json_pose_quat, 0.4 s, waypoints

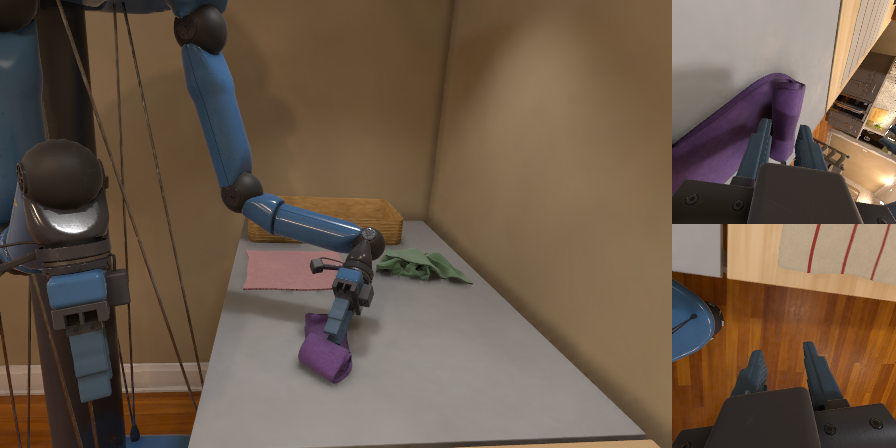R 403 -352 983, 22 -9 -97, 74 -63 23, 40. L 498 84 850, 4 -82 -57, 3 -57 82, 28. Base. Camera 809 -650 1306, -38 88 -28, 91 42 6
{"right": {"position": [0.403, -0.352, 0.983], "rotation": [0.088, 0.899, 0.420, 0.080], "gripper": 0.040}, "left": {"position": [0.498, 0.084, 0.850], "rotation": [0.462, 0.886, 0.024, 0.011], "gripper": 0.028}, "base": [0.000, 0.000, 0.000]}

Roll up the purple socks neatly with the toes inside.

{"left": {"position": [0.498, 0.090, 0.881], "rotation": [0.275, 0.961, 0.027, 0.006], "gripper": 0.052}}
